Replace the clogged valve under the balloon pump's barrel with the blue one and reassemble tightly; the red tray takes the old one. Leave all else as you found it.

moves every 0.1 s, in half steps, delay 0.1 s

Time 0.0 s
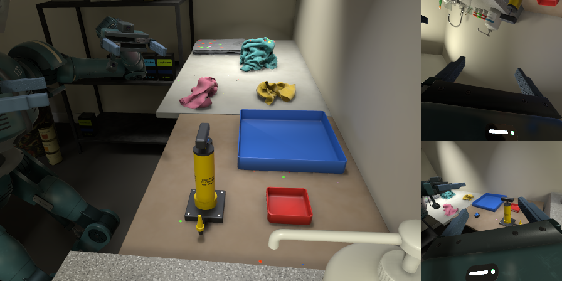C531 R424551381589507546546492412110e358612323 L457549437558507419579520558110e423591541

hold
B505500498
B516501495
B531502490
B544502485
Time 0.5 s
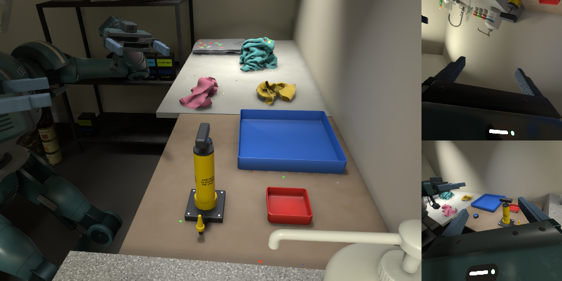C531 R428550379589507545545491411110e360612323 L461548435557507418580520557110e426591540

B552502483
B555502482
B552502483
B545502485
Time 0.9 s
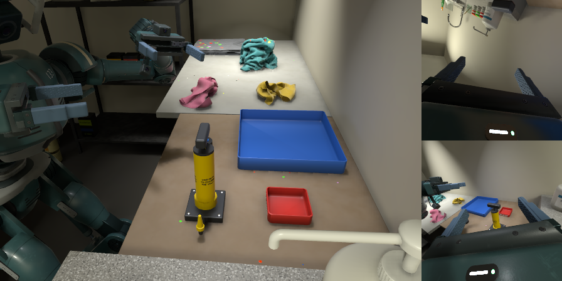C531 R447551370591507540540492409110e375612317 L484549423552507415583520553110e452591531

B532502489
B517501494
hold
hold
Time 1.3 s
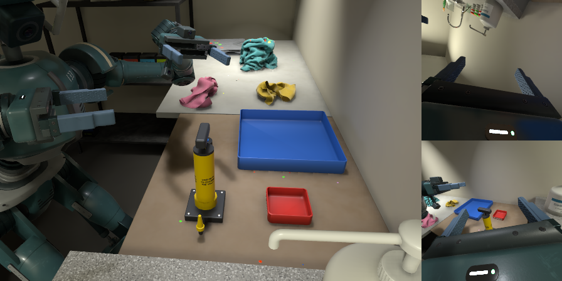C531 R457551364592507537538492408110e386612313 L495549417550507414584520550110e470591524

hold
hold
hold
hold
R504502502502502506500 L502504502499498508460
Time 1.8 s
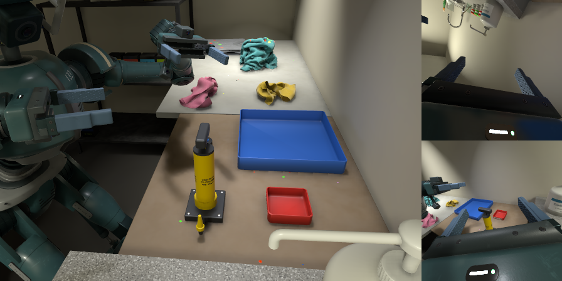C531 R456551365592507537538492408110e386612313 L495549417550507414584520550110e470591524

R508504505507506512500 L504510506495496516460
R517508511516510521500 L509516511492492531460
R523512514522514531500 L515524517489486545460
R529516520527520540500 L520534521486482559460
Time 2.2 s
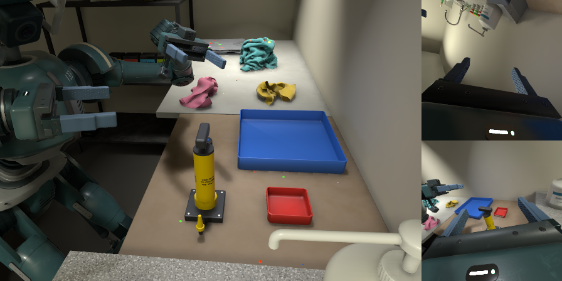C531 R458552366593514534534501406110e389608312 L496551418552511415579532552087e469591524

R536520524531524548500 L520540525483480571460
R536520526534524550500e584442524 L520542529481478576465
R534520528536524552500e580448532 L520544529481476578500
R534520530536524552500e556436522 L522544529481472578500
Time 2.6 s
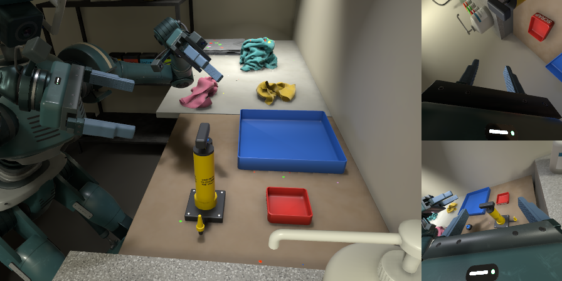C531 R466556371589539525513531406110e404594314 L500559424554527421543572554051e469593524

R534520530534524552500e531426508 L522544529481466574500
R530520528534524552500e523428508 L520542529483460569500
R530518530534528550500e527438518 L520542529483456569500e502502496
R532518528525536546500e528432524 L520542529483454567500e503504490
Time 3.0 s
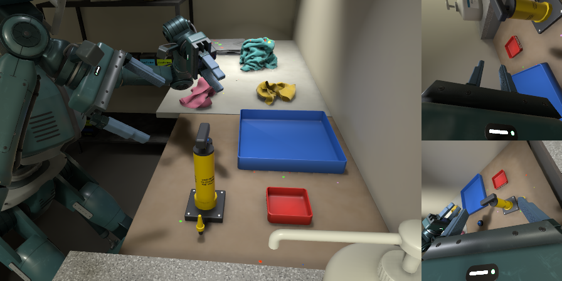C531 R473560377572565523479553418110e414579318 L504569430552547429483588545034e469595524

R534518526517546543500e524418528 L520542529485454565500
R534516524511552539500e523412536 L520542531485450565500
R532516524507552538500e521412545 L520540531484446561500
R530516524507552540500e524416556 L520542531484442557500
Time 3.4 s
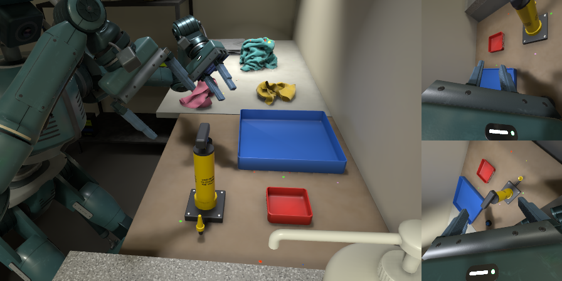C531 R481564383553584513437549440110e419562325 L509578437548564440430569518034e470596522

R530516524507552540500e525424564 L520542531488438553500
R530516526507552540500e523432573 L520540531490436551500
R528512526507552538500e528448580 L518538529489436547500
R524510524506546534500e528464578 L516534527491444543500e502488502
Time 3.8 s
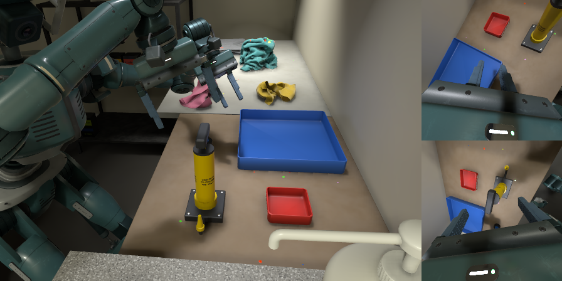C531 R487568389527596501407526475110e425545339 L513588444543578454410534473034e470597520

R522510523504540530500e525480574 L514530523495450536500e503482508
R517512517504532522500e520490561 L509522517496460528500e503482508
R515518513503522516500e515496543 L507518512496470522500e501484508
R508518505503512508500e507500520 L505512510497480516500e498490506
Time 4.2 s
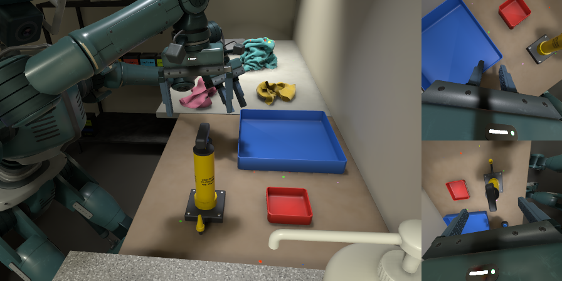C531 R492570394504600499400504506110e430540355 L516594449536587465421508439034e471594521

R502516502 L502508506499488508500
R500510498500500500500 L500504502498494504500
hold
hold
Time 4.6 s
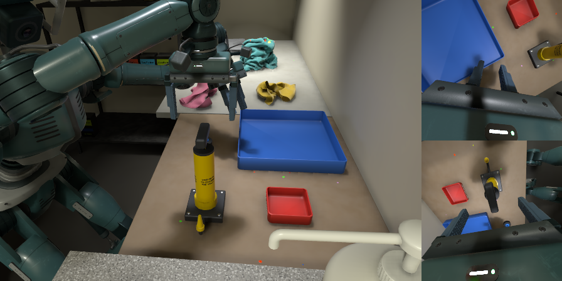C531 R493574394500600500401500511110e431540357 L517596450532589467428500430034e471593521

hold
R500512500500500500460
R500526500500500500460
R500546496500500500460
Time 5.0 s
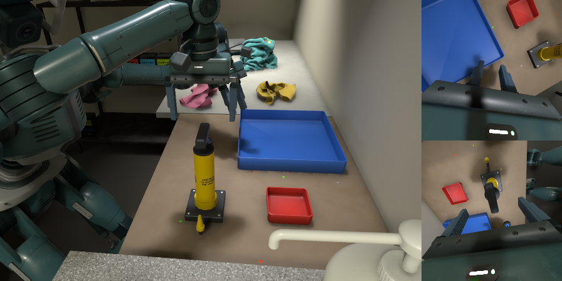C531 R493575395500600500401500511110e431541357 L517596450532589467428500430034e471593521

R500564496498500500463
R502576498
R502576498
R500566498
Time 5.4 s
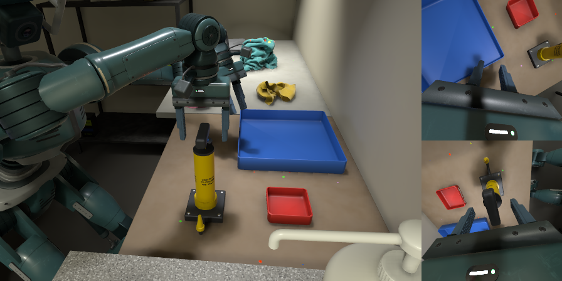C531 R493588394500600499401500511074e432546352 L517596450532589467428500431034e471593521

R500552500
R500536500
R500520500500500500460
R500508500500500500460
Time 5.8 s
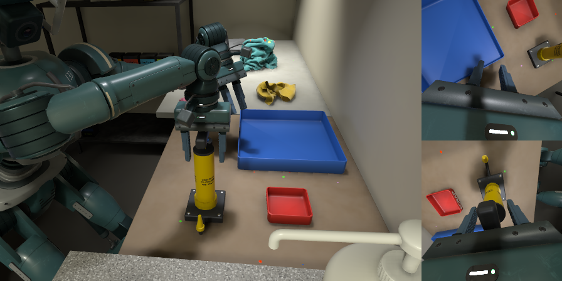C531 R493600394500600499401500511064e433551349 L517596450532589467428500431034e471593521

R500504500500500500460
R500502500500500500460
R502500500500500500460
R504500500500500500490
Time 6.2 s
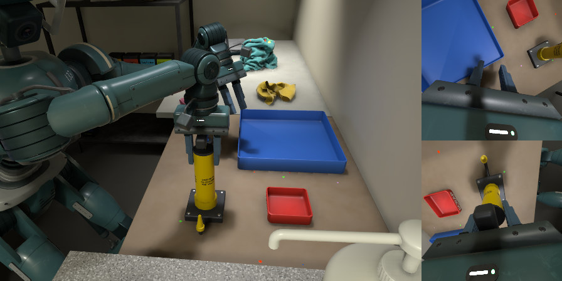C531 R492601394500600499401500511046e433552349 L516596450532589467428500431034e471593521

R504500500500500500490
R504500500500500500490
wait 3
R504500500500484500500
R504500500500462500500
R504500500500426500500
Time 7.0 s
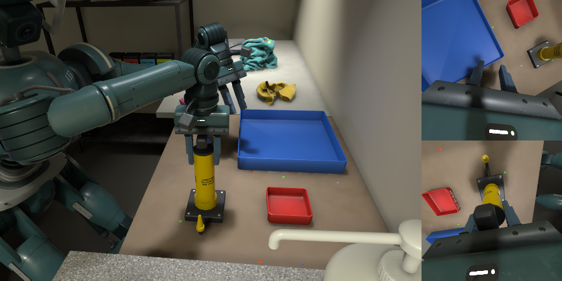C531 R492601394500600499400500503045e433552349 L516596450532589467428500431034e471593521

R504500502500396500500
R504500502500384502500
R504500502500382502500
R504500502500380502500
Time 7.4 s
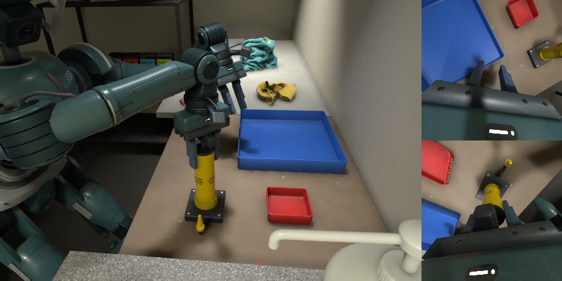C531 R492601394500600499426500433045e434554348 L516596450532589467428500431034e471593521

R502500502500382502500
R502500502500384502500
R502500502498382502500
R502500502498382502500
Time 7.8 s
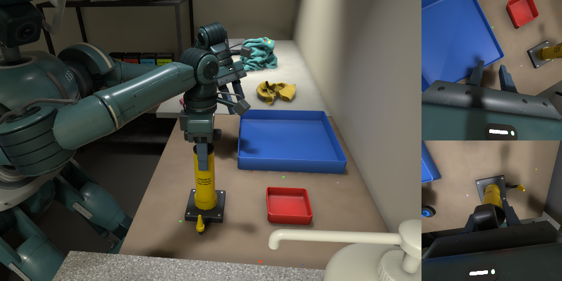C531 R492601394500600500506500400045e434556348 L517596450532589467428500431034e471593521

R502500502498384502500
R502500500498382502500
R502500500498382502500
R502500500498382500500
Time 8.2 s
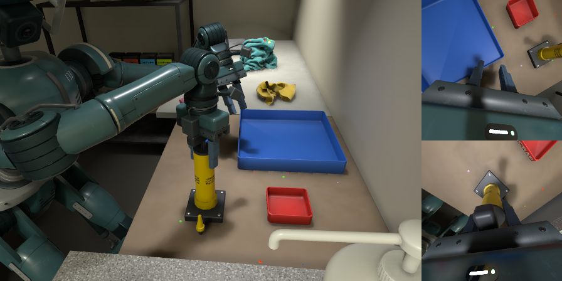C531 R492601394500600500581500442045e435559348 L517596450532589467428500431034e471593521

R502500500498382500500
R502500500498382500500
R502500500498382500500
R502500500498382500500
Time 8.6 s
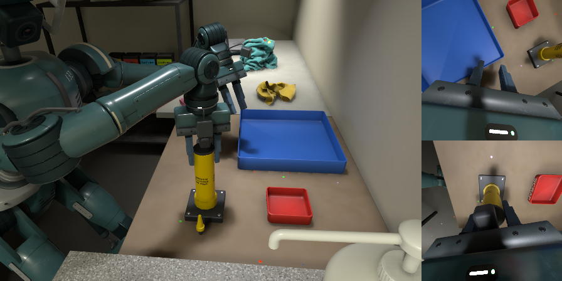C531 R492601394500600500596500526045e435560348 L517596450532589467428500431034e471593521

R502500498498392502500
R502500498498432502500
R502500498498476500500
hold
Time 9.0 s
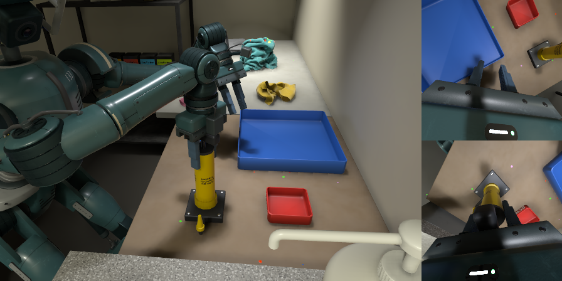C531 R492601394500600500562500578045e435561348 L517596450532589467428500431034e471593521

hold
R502500498498512500540
R502500498498530500540
R502500498498566500540
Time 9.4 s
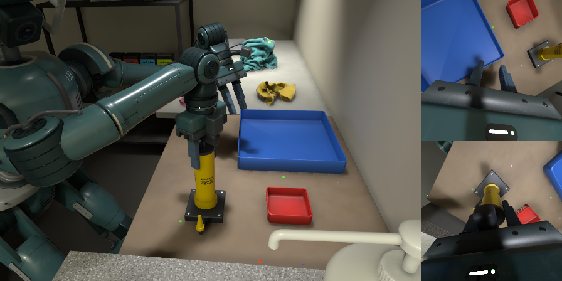C531 R493601394500600500567500574050e435561348 L517596450532589467428500431034e471593521

R500500500500600500537
R500500502500612500500
R500500500500616500500e498484502
R500498500500616498500
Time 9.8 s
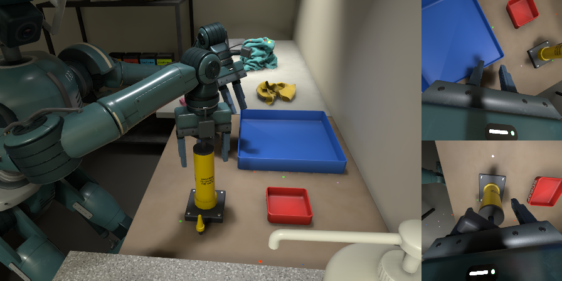C531 R493601394499600499600501510086e435560348 L517596450532589467428500431034e471593521

R500498500500616498500
R500502500500618500500
R500500500500618500500
R500498502500616498500
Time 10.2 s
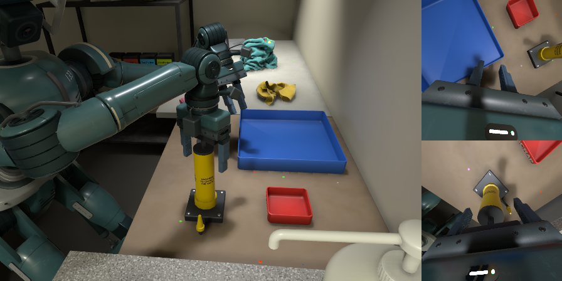C531 R493601394499600499570500428092e435558348 L517596450532589467428500431034e471593521

R500500500500616498460
R500502500500618500460
R500500500500614500460
R500498500500610498460
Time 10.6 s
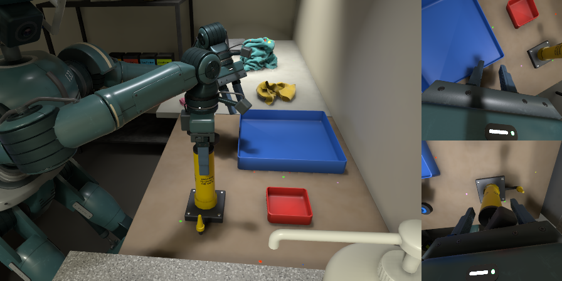C531 R493601394499600499489499401074e434556348 L517596450532589467428500431034e471593521

R500500500500594498460
R500500500500542500460
R500500500500482502460
R500500500500432500460
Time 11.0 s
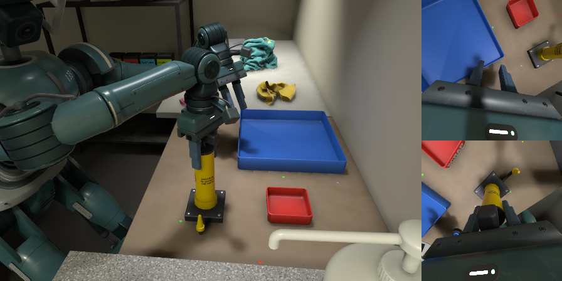C531 R493601394500600499444499417046e434555348 L517596450532589467428500431034e471593521

R500500500500398500490
R500500500500384502490
R500500500500382502490
R500500500500384502500
